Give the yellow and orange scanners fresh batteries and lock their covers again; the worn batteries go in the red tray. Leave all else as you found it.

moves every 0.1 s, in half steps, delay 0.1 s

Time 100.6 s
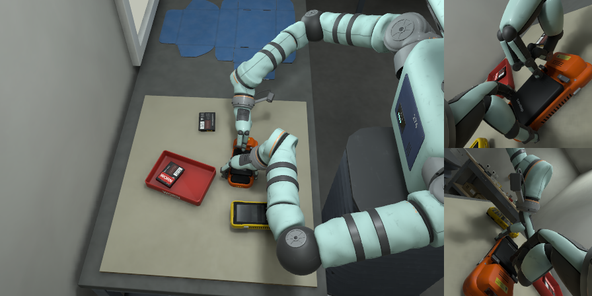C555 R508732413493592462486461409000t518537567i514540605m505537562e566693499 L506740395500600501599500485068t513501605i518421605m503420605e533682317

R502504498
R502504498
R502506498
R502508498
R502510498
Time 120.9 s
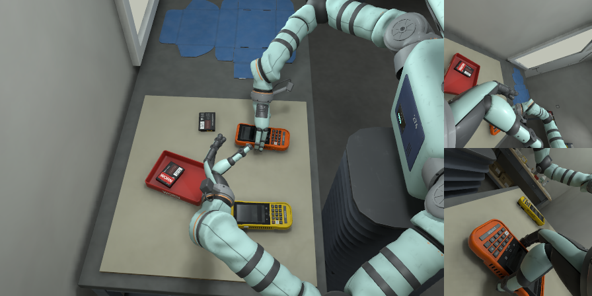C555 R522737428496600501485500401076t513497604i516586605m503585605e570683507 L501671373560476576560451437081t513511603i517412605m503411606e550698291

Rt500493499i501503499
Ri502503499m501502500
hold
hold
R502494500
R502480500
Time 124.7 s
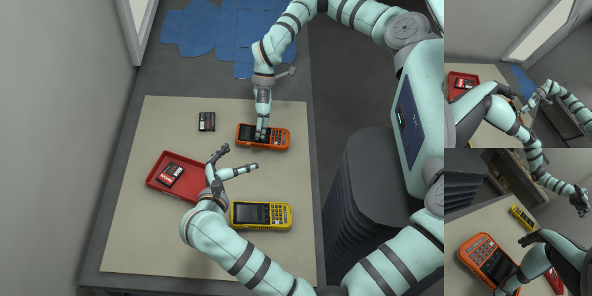C555 R522722428496600501485500401081t513489603i517588604m504590605e569674509 L504683371578509562562471427081t513511603i517412605m503411606e547696293

L512522494494516532500
L512522496494516532500
L512522496494516532500
L512524496494516532500
L514524496494516532500
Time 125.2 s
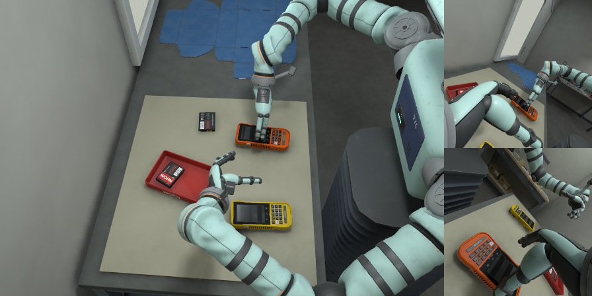C555 R522722428496600501485500401081t513489603i517588604m504590605e569674509 L507691370579537548556485419081t513511603i517412605m503411606e546696295

L514524496494516532500
L514522496494516532500
L514524496494516530500
L514524496494516530500
L514524496494516532500
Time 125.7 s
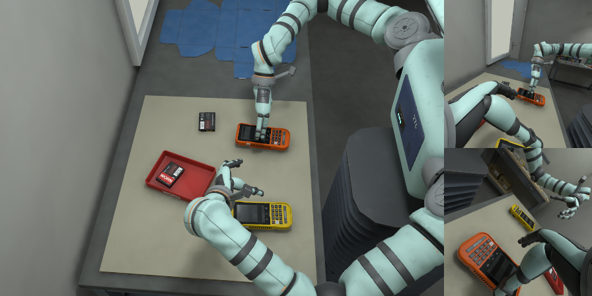C555 R522722428496600501485500401081t513489603i517588604m504590605e569674509 L510699368571562534546496411081t513511603i517412605m503411606e547698295

L514524496494516532500e506516508
L514524494494518532500e506518508
L514524496494518532500
L514524496494516532500
L516524494494516530500e512510494
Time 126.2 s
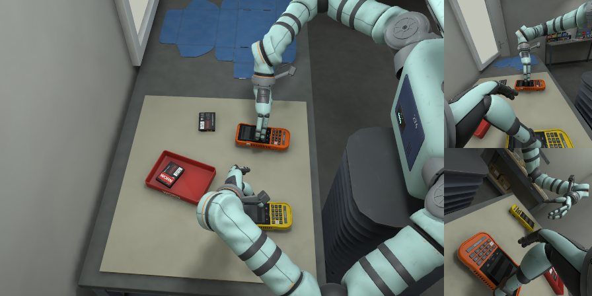C555 R522722428496600501485500401081t513489603i517588604m504590605e569674509 L512708366552583520531503405081t513511603i517412605m503411606e549702296

L516524494494516530500
L516526496494516532500
L516526496494516532500
L516526494494516530500
L516526494494516530500
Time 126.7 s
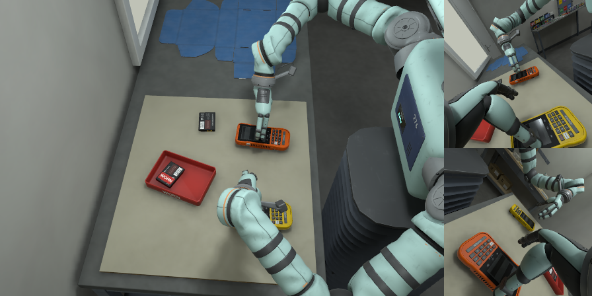C555 R522722428496600501485500401081t513489603i517588604m504590605e569674509 L515715365530595509517505402081t513511603i517412605m503411606e554707294

L516526496494516532500
L516526496494516532500
L514526494494514528500e526534508
L510514496496510516500
hold
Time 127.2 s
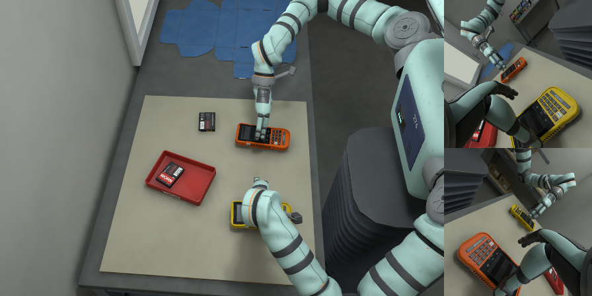C555 R522722428496600501485500401081t513489603i517588604m504590605e569674509 L518724363499600501499501400081t513511603i517412605m503411606e561715295

hold
L502498500500500500500
L502498500
Le494476478
Le486450456
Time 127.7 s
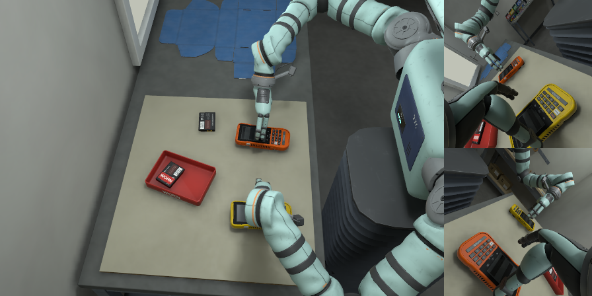C555 R522722428496600501485500401081t513489603i517588604m504590605e569674509 L518725363496600500498500400081t513511603i517412605m503411606e561716295

Le484440452
Le484436456
Le486440464
hold
Le498490494
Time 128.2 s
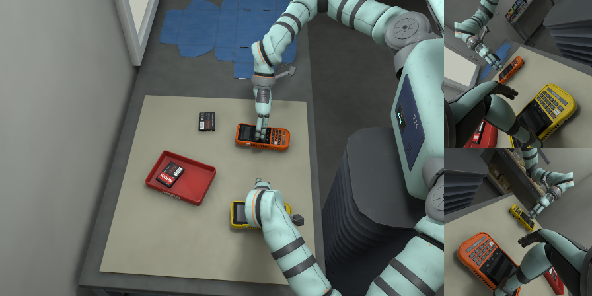C555 R522722428496600501485500401081t513489603i517588604m504590605e569674509 L518725363496600500498500400081t513511603i517412605m503411606e557700283

hold
hold
hold
L498526500500502502500
L494550500500504502500
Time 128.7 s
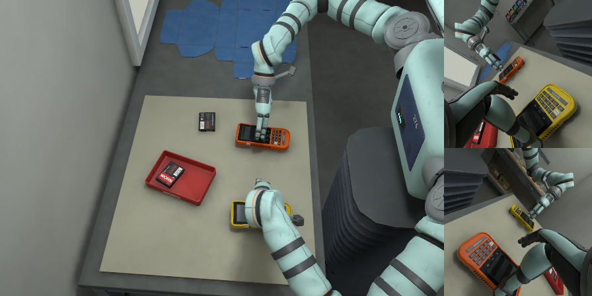C555 R522722428496600501485500401081t513489603i517588604m504590605e569674509 L518726363496600500497500400081t513511603i517412605m503411606e557698282

L496546500
L498534500
L502522500
L502514500
hold
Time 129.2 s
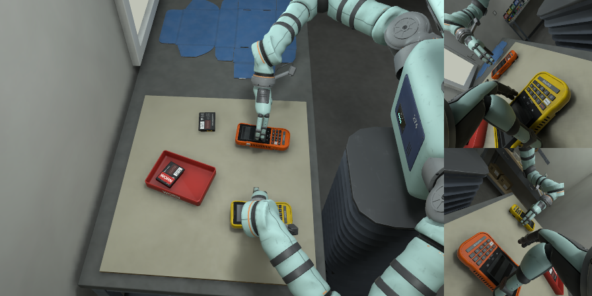C555 R522722428496600501485500401081t513489603i517588604m504590605e569674509 L517737363496600500496500400081t513511603i517412605m503411606e560705284

hold
Lt500497501i500503501m500502500
Lt500492502i500508501m500508500
Lt500488501i500512500m500511499
Lt500488500i500504500m500511499
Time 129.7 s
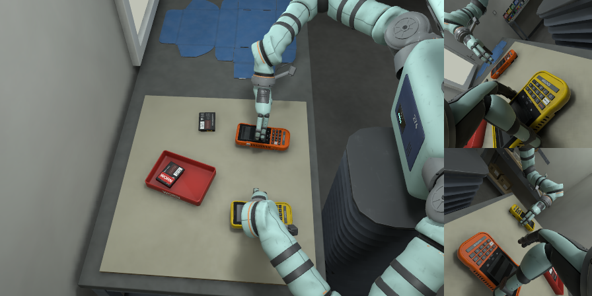C555 R522722428496600501485500401081t513489603i517588604m504590605e569674509 L517737363496600500496500400077t513506604i517417606m503416606e560705284

Lt500494501i500498499m501500500
Lt500480502i500507502m500503500
Lt501466500i500520503m500509500
Lt501461498i499524502m500513500
Lt502462495i499526501m500516499
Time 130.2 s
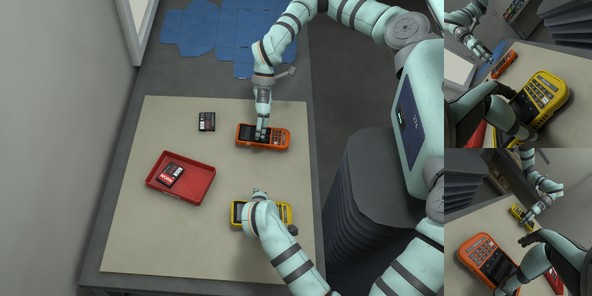C555 R522722428496600501485500401081t513489603i517588604m504590605e569674509 L517737363496600500496500400069t513500605i518418606m503419605e560705284

hold
Lt502461495
Li500523500m500514499
hold
R502490500 L502496500
R498458500498502494500 L502478500
R496428498496506488500 L502454502
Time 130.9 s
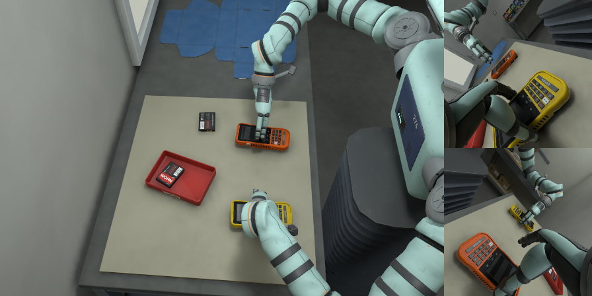C555 R522720428497600501485500401081t513489603i517588604m504590605e569673509 L517737363496600500496500400068t513501605i517420606m503420605e560705284

R494432498492512480500 L502426506508504506500
R490450496490514474500 L502408512516508514500
R488464496490516470500 L502412518520508520500e496492500
R488470498490516470500 L500422522524510522500
R488474498488516470500 L500428524526512524500
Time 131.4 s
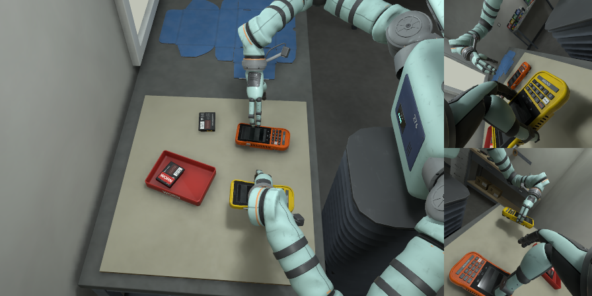C555 R520706427520598492472497404081t513489603i517588604m504590605e566666507 L517716367484598513490511401068t513501605i517420606m503420605e558699282

R488476496488516470500 L502430524526512524500
R488476496490516470500 L500430524526512524500
R490476498490516470500 L500430524526512524500
R490478498490516470500 L500430524526510524500
R490478498490516472500 L500432524526510524500e492524528
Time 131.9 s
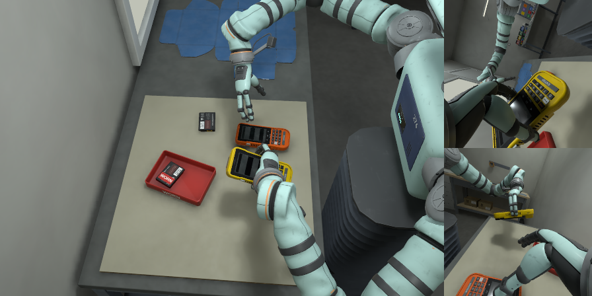C555 R517700426542588478459497409081t513489603i517588604m504590605e563666504 L515699374467587536475529408068t513501605i518420606m503420605e557702285

R490478498488516472500 L500432524526512524500
R490478498488516470500e490518490 L500432524526512524500
R490478498490516470500e490526488 L500432524528512524500
R490480498490516470500e494526490 L500432524528512524500
R492478496488518470500e492522490 L500432524526512526500
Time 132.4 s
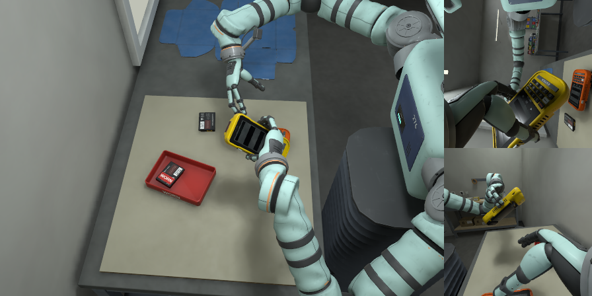C555 R514693425562568460444503417081t513489603i517588604m504590605e560669501 L514678382454563563455545422068t513501605i518420606m503420605e554707293

R492478496490516470500e496530490 L500432526526510524500
R492480496490516470500e494538488 L498434526526510524500
R492480498488516470500e496540488 L498434524526512524500
R492480498488516470500e498538488 L498436522524510522500
R492478496490516470500e500534488 L498442520522508520500
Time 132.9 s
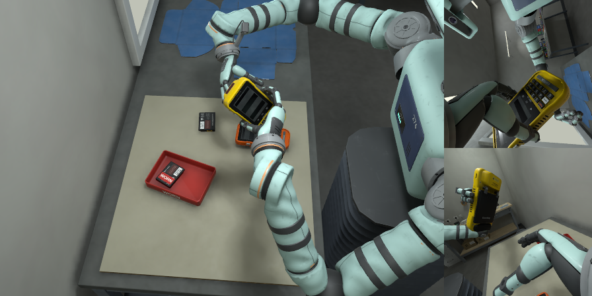C555 R511687423571543444434513426081t513489603i517588604m504590605e559677499 L513659390451534580437549440068t513501605i518420606m503420605e549709306

R494478496490516470500e502532490 L502466512514506514500
R494478496488516470500e502526492 L504488504
R492478494488516470500e502522494
R492480494490516470500e504520496
R494480494490516470500e506518498
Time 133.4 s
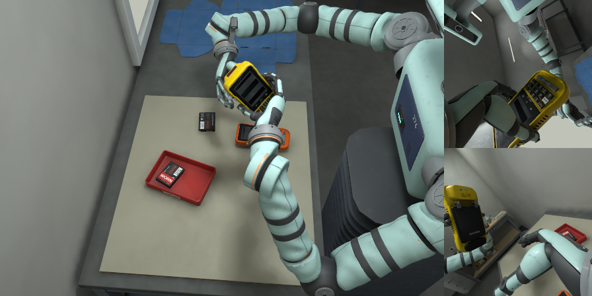C555 R508681422570515430429526435081t513489603i517588604m504590605e560684497 L513653392451524584431548446068t514501605i518420606m503420605e547709312

R496478494490516470500e508520498
R496476492488516470500e508524496
R498478490488516470500e508526496
R502476484490516470500e510526496
R508472474490516472500e510528492
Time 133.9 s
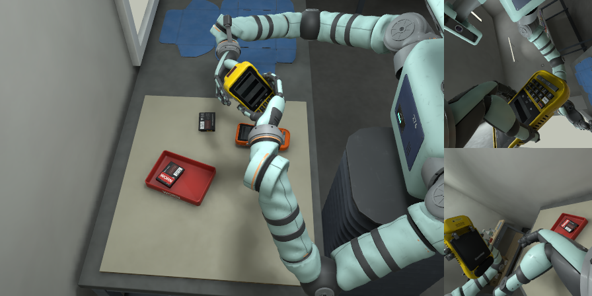C555 R506675420558488420429541443081t513489603i517588604m504590605e563690497 L512653392451524584431548446068t514501605i518420606m503420605e547709312

R522470452492512478500e506536482
R536470434494508486500e498534478
R536474436e494518484
R528482452498502498500e494506488
R518490474
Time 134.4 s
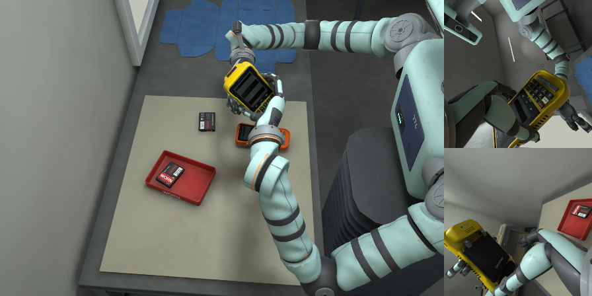C555 R512667406549476416431548446081t513489603i517589604m504590605e563697494 L512653392451524584431548446068t514501605i518420606m503420605e547709312

R510496492500500500500
R504498500
hold
R504496496
R514494478500498500500
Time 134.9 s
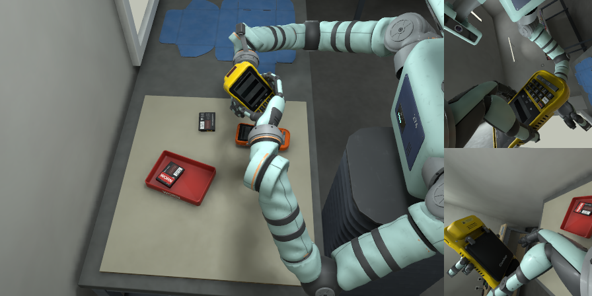C555 R513667404548475416431549446081t513489603i517589604m504590605e563698494 L512653392451524584431548446068t514501605i518420606m503420605e547709312

R524492460498496498500
R524490462
R520490472
R514490482
R510492488
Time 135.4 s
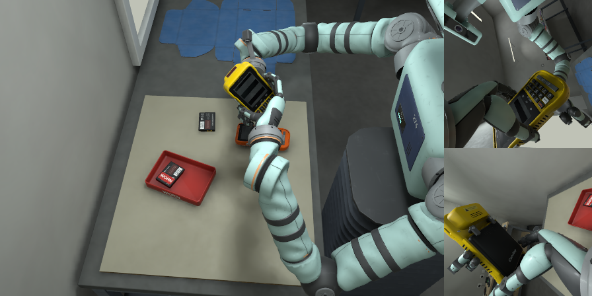C555 R518665396550474417433549444081t513489603i517589604m504590605e562698491 L512653392451524584431548446068t514501605i518420606m503420605e547709312

hold
hold
Rt500503501i500497501m500497500
Rt500508501i500491501m500491500
Rt500511501i500488501m500488500
Rt500512500i500490499m500488500
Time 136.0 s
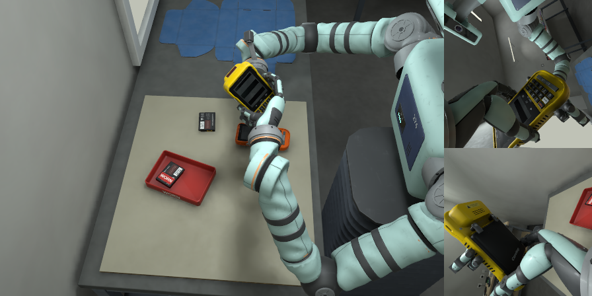C555 R519665395550474417433549444076t513495604i517582606m504584605e561697491 L512653392451524584431548446068t514501605i518420606m503420605e547709312

Rt500506501i500499500m500500501
Rt500522502i500490502m500497500
Rt501536499i500479502m500491500
Rt502539497i499475501m500488499
Rt503539495i499473499m500485499
hold
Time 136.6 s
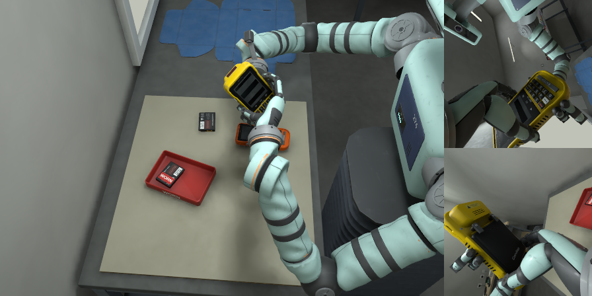C555 R519665395550474417433549444068t512500605i517580606m504581605e561697491 L512653392451524584431548446068t513501605i518420606m503420605e547709312

Rm500486499
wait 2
Le498488478
Le496466440
L504494498e496446420
Le498436422
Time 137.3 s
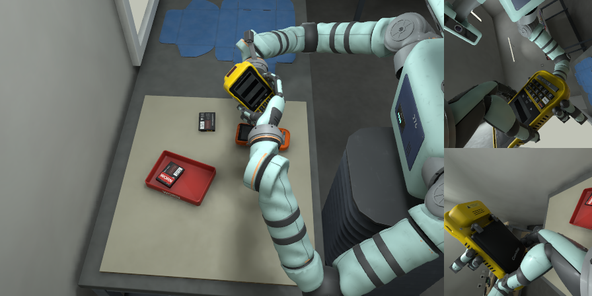C555 R519665395550474417433549444068t513499605i517579606m504580605e561697491 L512653392451524584431548446068t513501605i518420606m503420605e547706306

Le500432430
Le502430440
Le502430450
L502496500e502448468
Le502478488
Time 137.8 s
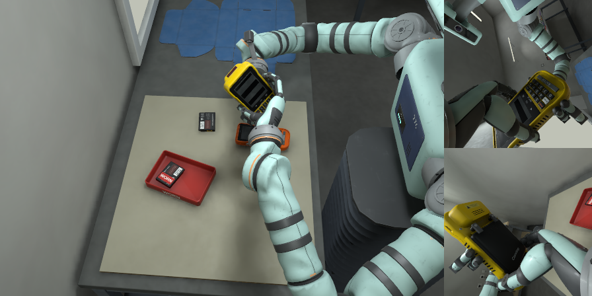C555 R519665395550474417433549445068t513499605i517579606m504580605e561697491 L512653392451524584431548446068t514501605i518420606m503420605e547686287

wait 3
Lt500468498i499518501m501511500
Lt500488501i499507501m500504500
Lt500501500i500499500m500499500
Lt500501500i500499500
Lt500501500i500498500m500498500
Lt499500500i500498500m500497500
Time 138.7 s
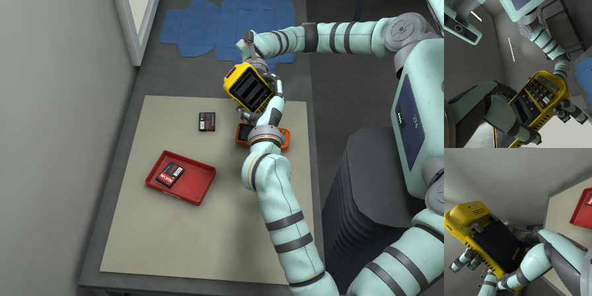C555 R519665394550474417433549444068t513499605i517579606m503580605e561697491 L512653392451524584431548446073t514504605i518418606m504419605e547683285

L504498500t499503499i500497499m500494500
Lt499505499i500496499m500493500
Lt499506499i500496499
Lt499503499i500495498
hold
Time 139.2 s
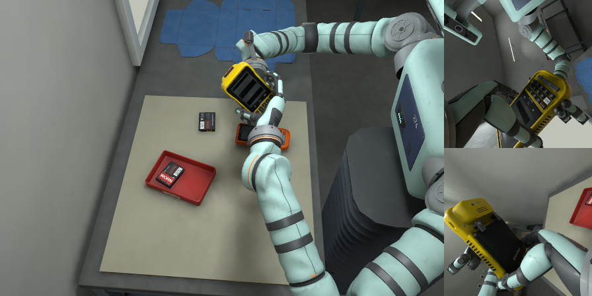C555 R518665395550474417433549444068t513500605i517580606m503580605e561697491 L512653392451524584431548446081t513510603i518414605m504412605e547683285

hold
hold
hold
L504496498
L516490478e512510488
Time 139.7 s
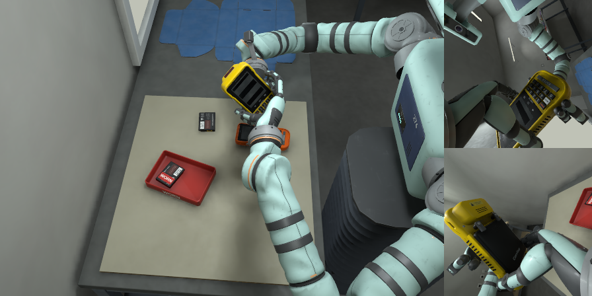C555 R518665395550474417433549444068t513500605i517580606m503580605e561697491 L512653392451524584431548446081t513511603i518415605m504411605e547683285

R502498502 L532484452e528516472
R492512518508500506500 L542478432e540522462
R478528538518500512500 L548474420e548526462
R480534532524500516500 L552472418e550532468
R490536514528500518500 L548474424e546532474
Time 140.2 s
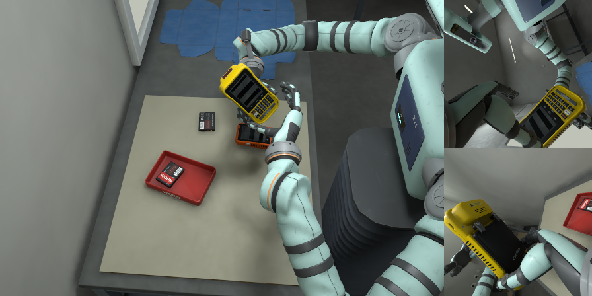C555 R516669399550482416431550448068t513500605i517580606m503580605e562696493 L521649378451524584431548446081t513511603i518415605m504411605e556687277

R498536502532500520500t501539495i500473499 L532484450e528520486
R498534498534500520500
R498534498534500520500 L502496498
R498536500532500520500
R500534500532500520500
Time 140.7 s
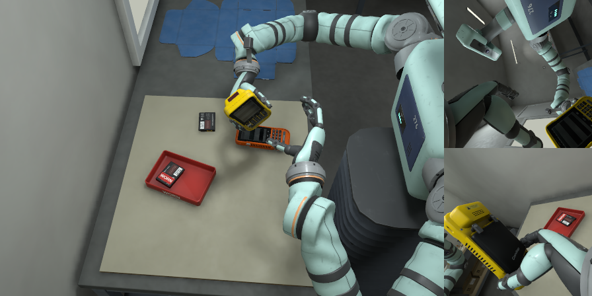C555 R514681400551517415422550463068t512500605i517580606m503580605e560689495 L527646367451524584431548446081t513511603i518414605m504411605e563691273

R502534498532500522500 L504500500500500498500
R502534496532500522500 L498522498494496488500e504510502
R500534496532500520500 L490548496486494476500e512510496
R500534496532500520500 L484562496482492470500
R500536496532500520500 L484564496482492470500
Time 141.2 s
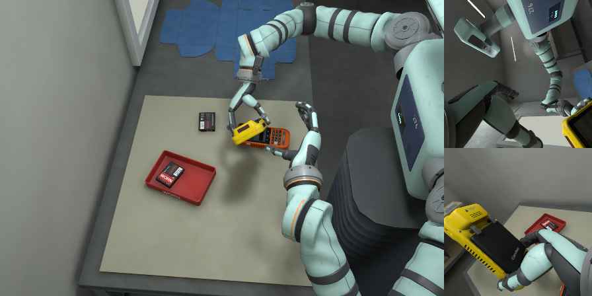C555 R513693400544551426413543477068t512500605i517580606m503580605e557683495 L526652366452533581437552442081t513511603i518414605m504411605e565693272

R502536498532500520500 L484564494482492468500
R502534498532500520500 L484562494480492468500
R500534496532500520500 L484562496480492470500
R500536496532500520500 L484564496482492470500
R502538496532500520500 L484564496482492470500
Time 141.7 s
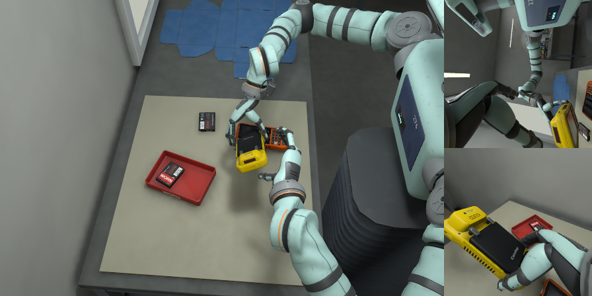C555 R512705399532578447406531489068t512500605i517580606m503580605e553678491 L520672364460559570458556429081t513511603i518414605m504411605e569689268

R502536496532500520500e482504470 L484562496482492470500e494478496
R502536496532500520500 L482562496482492470500
R502538494532500520500 L484562496480492470500
R502538494532500520500 L484564496480492470500
R502540496530500518500t504539495 L482564496482492470500
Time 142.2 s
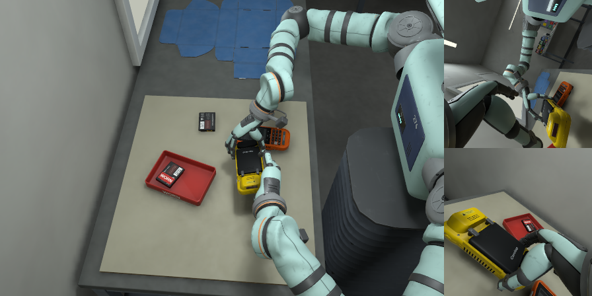C555 R511718399515596475401515496068t511500605i517580606m503580605e548678483 L516691363477580556481552417081t513511603i518414605m504411605e567685268

R502552496530500518500 L482568502482492470500
R500564496528500518500 L482572510482492470500
R502562498516500512500 L486574530486494478500
R504550500506500504500 L494574550490496488500
R504534502 L498558552494498494500
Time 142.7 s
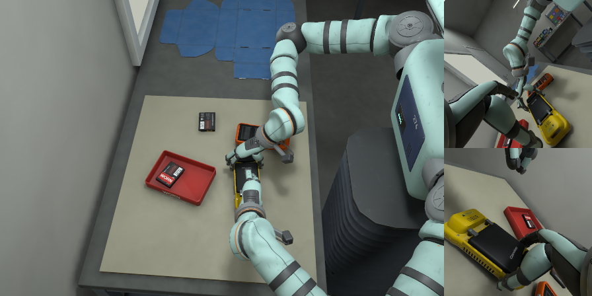C555 R510734398500600500400500499068t513500605i517580606m503580605e545684473 L511712364497591542499542409081t513511603i518413605m504411605e560688274

R504520504 L502540544
R504508502 L504520526
hold
L502496502
hold
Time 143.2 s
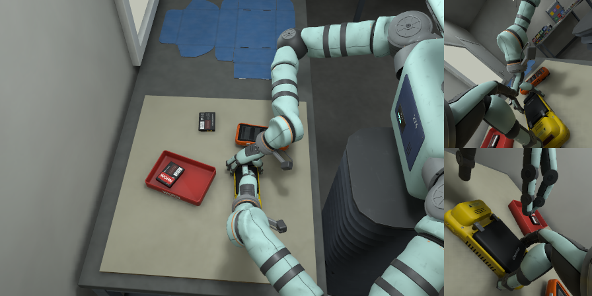C555 R510740398500600501400500499068t513500605i517580606m503580605e546688472 L510723373500592539501539408081t513511603i518413605m504411605e556693280

hold
L502496500
hold
L500496500
hold
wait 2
